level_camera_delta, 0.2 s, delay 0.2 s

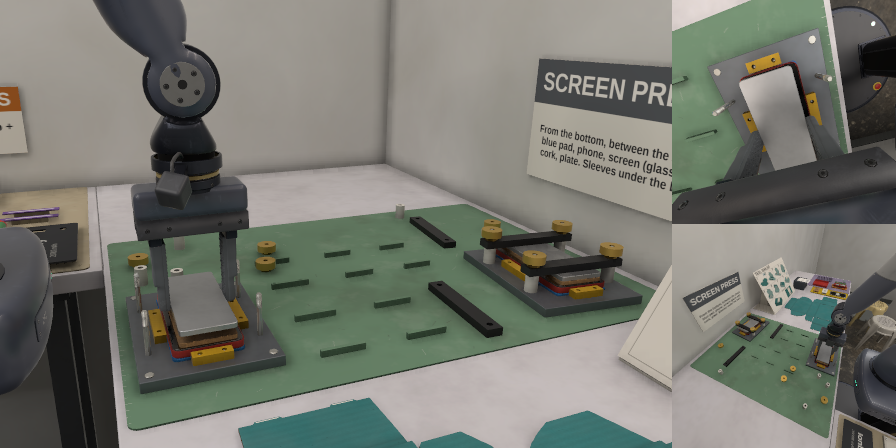R -148 271 590, 0 100 0, -93 0 -37, 57. Base. Camera 320, 0 31 95, 100 -1 0

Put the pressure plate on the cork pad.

R499507501500500500494 B500500500
